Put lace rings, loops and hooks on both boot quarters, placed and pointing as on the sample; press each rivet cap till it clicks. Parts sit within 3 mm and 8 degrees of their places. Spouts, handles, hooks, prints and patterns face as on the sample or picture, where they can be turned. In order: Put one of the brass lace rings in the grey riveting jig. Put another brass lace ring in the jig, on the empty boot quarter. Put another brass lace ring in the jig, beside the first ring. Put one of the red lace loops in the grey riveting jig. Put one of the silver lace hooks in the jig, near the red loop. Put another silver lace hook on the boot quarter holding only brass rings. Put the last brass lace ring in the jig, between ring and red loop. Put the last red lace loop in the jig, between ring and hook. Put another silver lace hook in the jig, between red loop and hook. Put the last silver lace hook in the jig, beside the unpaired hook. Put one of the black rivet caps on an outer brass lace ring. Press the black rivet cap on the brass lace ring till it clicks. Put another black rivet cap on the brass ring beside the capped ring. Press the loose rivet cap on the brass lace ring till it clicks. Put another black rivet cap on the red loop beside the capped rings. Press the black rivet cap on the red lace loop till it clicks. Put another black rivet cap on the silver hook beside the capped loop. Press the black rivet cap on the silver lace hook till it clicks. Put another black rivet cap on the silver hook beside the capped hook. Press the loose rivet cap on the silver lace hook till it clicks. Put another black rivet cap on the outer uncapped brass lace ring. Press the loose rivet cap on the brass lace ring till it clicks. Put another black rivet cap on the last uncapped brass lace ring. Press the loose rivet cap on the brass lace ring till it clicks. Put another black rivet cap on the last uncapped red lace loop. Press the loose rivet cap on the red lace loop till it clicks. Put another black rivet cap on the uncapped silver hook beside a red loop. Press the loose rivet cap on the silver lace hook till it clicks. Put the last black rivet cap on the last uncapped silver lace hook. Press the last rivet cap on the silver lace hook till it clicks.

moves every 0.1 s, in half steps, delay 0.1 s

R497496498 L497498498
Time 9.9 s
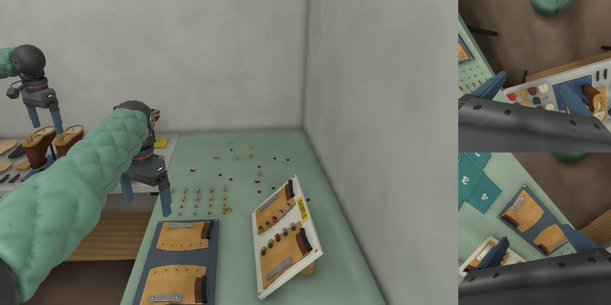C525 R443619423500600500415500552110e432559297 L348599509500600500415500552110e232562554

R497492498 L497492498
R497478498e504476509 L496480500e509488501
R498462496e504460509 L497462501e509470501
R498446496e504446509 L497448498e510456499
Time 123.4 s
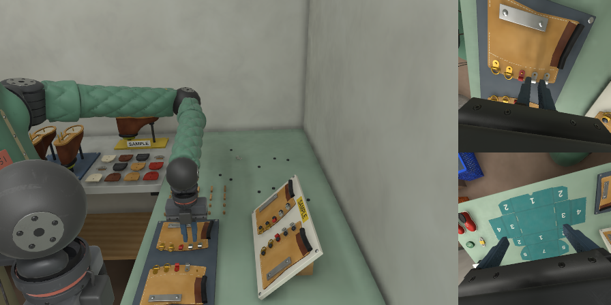C525 R452599313500600500500500600110e338539257 L462665453500600501600500503016e447600578

L523486614500474500500e440480587
L526492628500470500500e427480596
L528496631500468500500e423486588
L529498634500468500500e419490584
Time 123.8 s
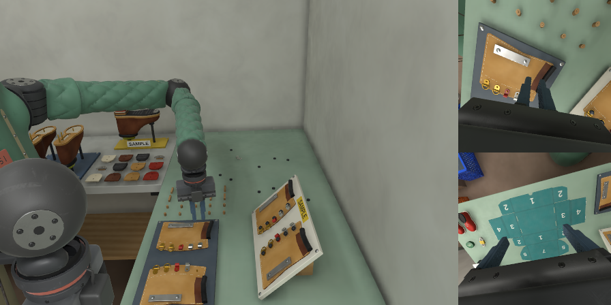C525 R452598313500600500500500600110e338539257 L467662475500600500598500521016e434596596

L527498630500470500500e421484576
L528498636500468500500e420482570
L528498631500468500500
L529498634500468500500
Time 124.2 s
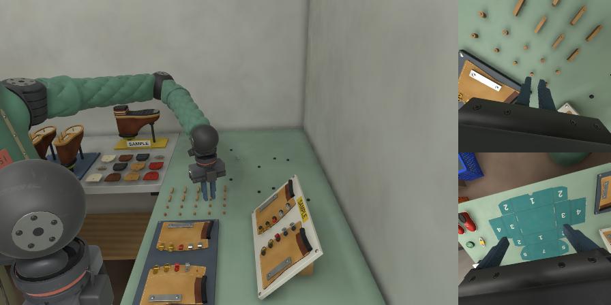C525 R452599313500600500500500600110e338539257 L473662503500600500590500543016e416592614

L527498633500470500500
L527498633501470498500e434482541
L529496634501468498500
L528496631500468500500
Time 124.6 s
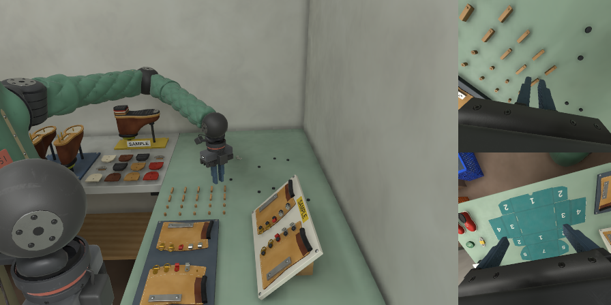C525 R452598313500600500500500600110e338539257 L480662530500600500578500562016e399589626

L528500631500470500500
L527498633500470500500
L528498631501468498500e464490515
L527498633503468499500e471490512
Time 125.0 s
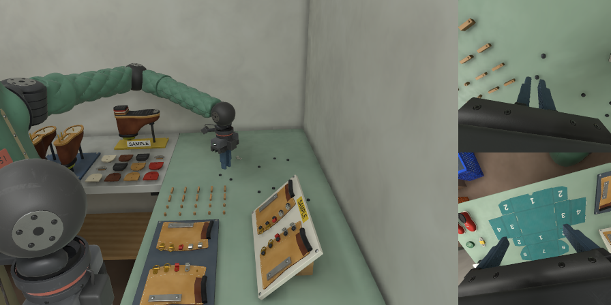C525 R452598313500600500500500600110e338539257 L486662558500600500563501578016e386587633

L528498629501470498500e477490509
L526500623500470500500
L522504611500474500500
L518514594500480500500
